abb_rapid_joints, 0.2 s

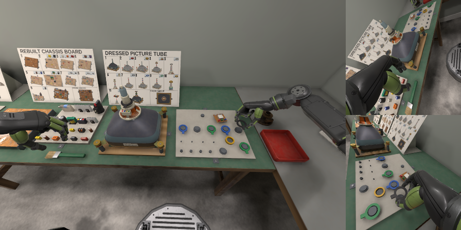R joints 58 57 -56 69 117 -76 -34, 497 -308 60, -34 36 -87, 71 70 1, 25, tips 15 17 125, 15 71 125, 7 43 69, -9 40 61, -21 39 55. L joints 94 109 -82 123 114 -68 -33, 305 389 169, 1 1 -100, -70 71 0, 41, tips 15 -19 124, 24 -75 125, 7 -75 125, -10 -40 66, -22 -40 59. Torso joints 305. Base. Head 2 47. Camera 100 2 525, 68 2 -73, 3 -100 0
T_ROB_R: MoveAbsJ [58.5,57.1,-56.1,69.0,117.0,-76.3,-33.6], vmax, fine, tool0;
T_ROB_R: g_MoveTo 25.1;
T_ROB_R: Set_thumb [15.3,17.0,124.6];
T_ROB_R: Set_index [15.5,70.8,125.4];
T_ROB_R: Set_middle [6.5,43.3,68.6];
T_ROB_R: Set_ring [-9.4,39.9,61.2];
T_ROB_R: Set_little [-21.2,39.3,55.2];
T_ROB_L: MoveAbsJ [93.6,108.8,-82.1,123.1,114.1,-68.0,-33.1], vmax, fine, tool0;
T_ROB_L: g_MoveTo 41.0;
T_ROB_L: Set_thumb [14.8,-19.1,124.3];
T_ROB_L: Set_index [23.6,-75.0,125.3];
T_ROB_L: Set_middle [6.7,-75.1,125.1];
T_ROB_L: Set_ring [-10.0,-39.9,65.7];
T_ROB_L: Set_little [-21.6,-39.6,59.2];
Set_torso [304.8];
Set_base [0.0,0.0,0.0];
Set_head [1.8,47.0];

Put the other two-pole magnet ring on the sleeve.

T_ROB_R: MoveAbsJ [62.4,58.0,-57.2,76.0,116.6,-75.5,-25.4], vmax, fine, tool0;
T_ROB_R: g_MoveTo 10.1;
T_ROB_R: Set_thumb [15.4,21.4,124.3];
T_ROB_R: Set_index [16.1,65.8,124.4];
T_ROB_R: Set_middle [6.6,44.3,67.6];
T_ROB_R: Set_ring [-10.4,41.0,59.8];
T_ROB_R: Set_little [-21.1,40.3,54.6];
T_ROB_L: MoveAbsJ [93.5,108.9,-82.3,123.1,114.1,-67.8,-33.2], vmax, fine, tool0;
T_ROB_L: Set_thumb [14.8,-18.9,124.3];
T_ROB_L: Set_index [23.5,-75.1,125.2];
T_ROB_L: Set_middle [6.7,-75.2,125.1];
T_ROB_L: Set_little [-21.6,-39.7,59.0];
